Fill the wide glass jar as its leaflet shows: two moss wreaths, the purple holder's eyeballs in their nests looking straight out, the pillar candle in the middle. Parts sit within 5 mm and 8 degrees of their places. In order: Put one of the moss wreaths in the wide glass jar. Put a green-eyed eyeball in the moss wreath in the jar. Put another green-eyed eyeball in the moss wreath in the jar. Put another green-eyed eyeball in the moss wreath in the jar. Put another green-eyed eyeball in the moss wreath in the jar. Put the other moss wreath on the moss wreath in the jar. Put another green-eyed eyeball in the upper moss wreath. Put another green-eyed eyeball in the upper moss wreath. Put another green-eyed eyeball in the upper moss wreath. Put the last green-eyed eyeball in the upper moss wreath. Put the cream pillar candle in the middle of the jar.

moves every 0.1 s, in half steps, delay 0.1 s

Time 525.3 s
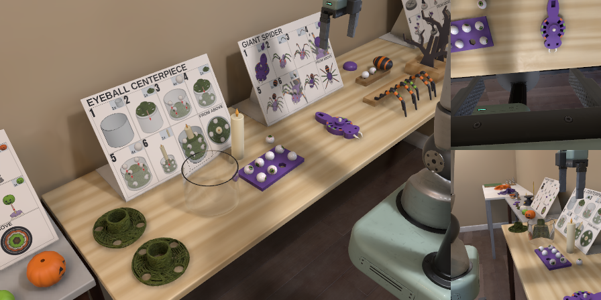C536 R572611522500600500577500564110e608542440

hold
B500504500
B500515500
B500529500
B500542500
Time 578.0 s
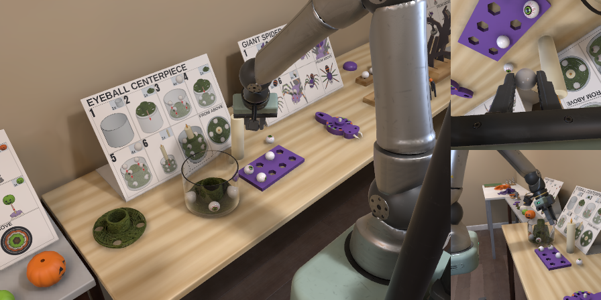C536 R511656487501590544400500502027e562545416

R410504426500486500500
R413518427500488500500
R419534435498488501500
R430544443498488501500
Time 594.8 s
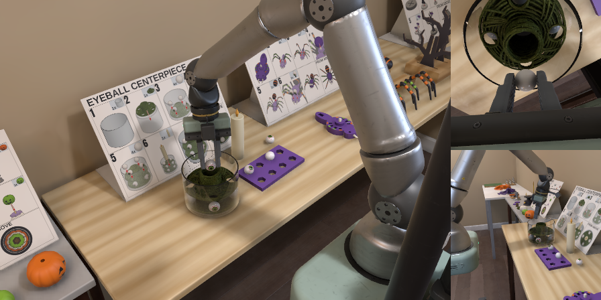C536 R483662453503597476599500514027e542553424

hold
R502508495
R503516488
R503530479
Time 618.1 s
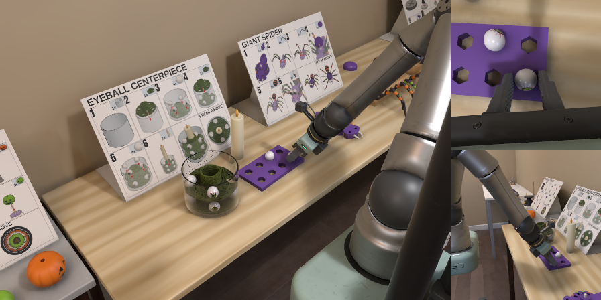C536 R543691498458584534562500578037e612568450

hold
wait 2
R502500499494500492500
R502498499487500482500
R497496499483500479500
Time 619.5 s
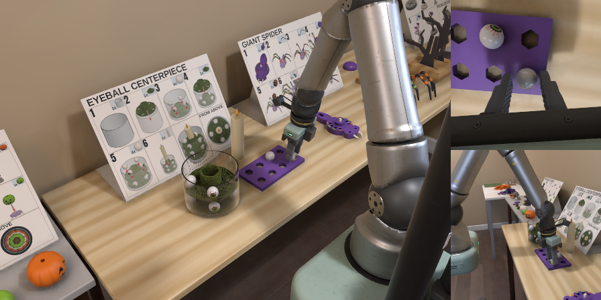C536 R543690498492599506561500579035e560557444

R503502501460500446500
R500504500462500450500
R502508499469498459500
R502510499481498474500
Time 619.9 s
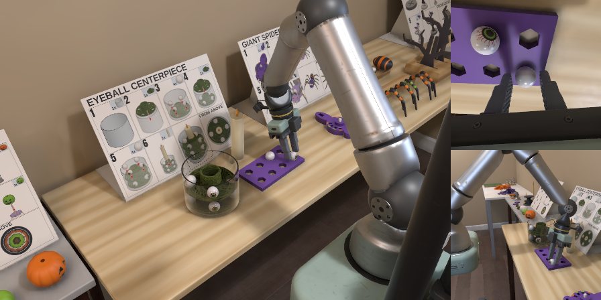C536 R543689498528594479560500580035e541568450

R502508499490500489465
R502504499
hold
R499502498
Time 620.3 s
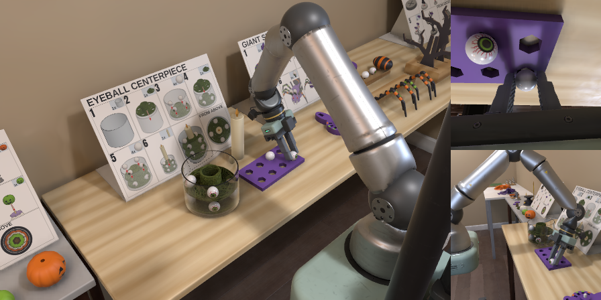C536 R543691498539587471560500580027e536575454

hold
hold
R500492500
R498478501500498500500
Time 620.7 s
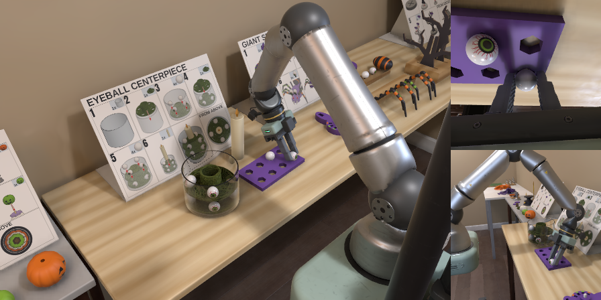C536 R543691498539588471560500580027e536575454

R493456499498488505500
R484436495495476513500
R471426487493456521500
R457426481491438527500
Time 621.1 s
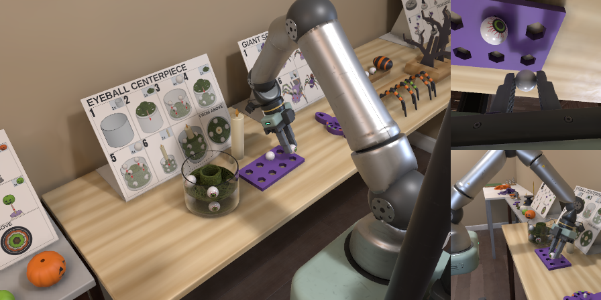C536 R541682497537589473552504585027e539568449

R444434472492428529500
R436444465493424530500
R428454462496422529500
R423462460499420525500
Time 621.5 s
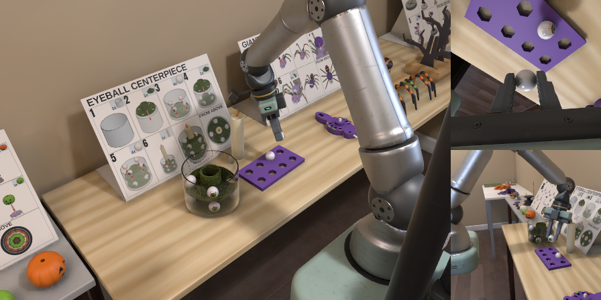C536 R530667491528595485500515599027e548556437

R420472459499418521500
R419478457502418517500
R419484457503420516500
R418490456507418514500
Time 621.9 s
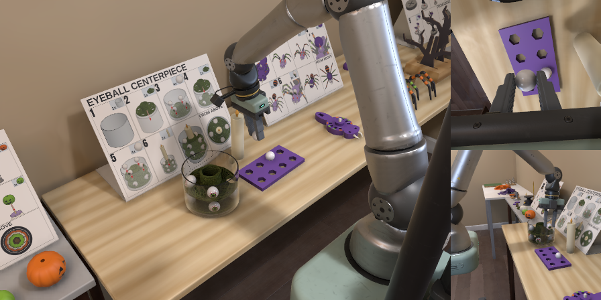C536 R512660482517598499440511579027e551551427

R417496458510418511500
R418500456512418507500
R422506458513422505500
R428510462514428502500
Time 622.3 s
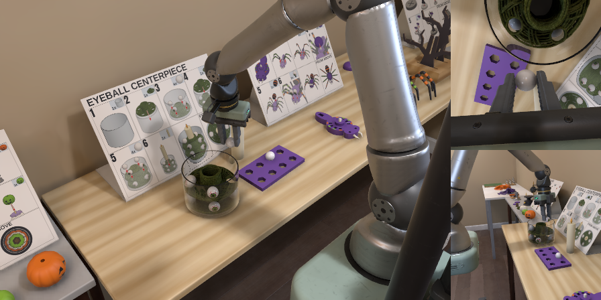C536 R494659472505599513404501529027e551549422

R444510472512446501500
R464508482509466500500
R485504492504484500500
hold
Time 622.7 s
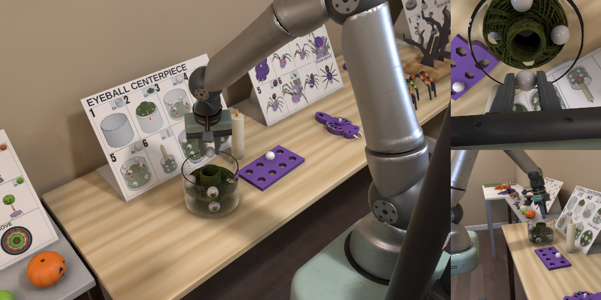C536 R482661466497597523401500487027e548549420

R500500500
R501500502500500500500
R501502502
R501508506
R499518512
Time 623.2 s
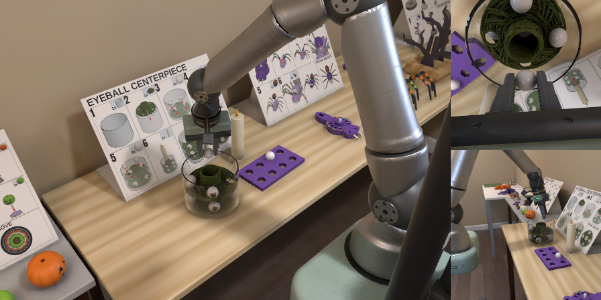C536 R482661466497597523401500485027e548549420

R497530521500502500500
R497540526
R498544523
R498542519
